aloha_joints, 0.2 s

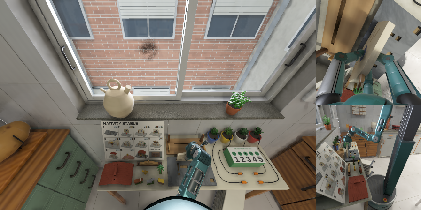R joints 9 5 104 25 -69 145, 494 -15 115, 13 2 -99, -90 -43 -13, 4, tips 0 -19 152, 5 3 151, -5 3 151. Torso joints 723. Base. Head 25 43. Camera 106 35 883, 66 31 -68, 42 -91 0
[0.152, 0.088, 1.822, 0.428, -1.196, 2.524, 0.03, 0.000, -0.019, 0.152, 0.005, 0.003, 0.151, -0.005, 0.003, 0.151, 0.723, 0.000, 0.000, 0.000, 0.439, 0.751]

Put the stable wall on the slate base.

[0.145, 0.113, 1.794, 0.416, -1.217, 2.540, 0.18, 0.000, 0.010, 0.136, -0.025, -0.014, 0.123, 0.024, -0.013, 0.124, 0.723, 0.000, 0.000, 0.000, 0.438, 0.751]
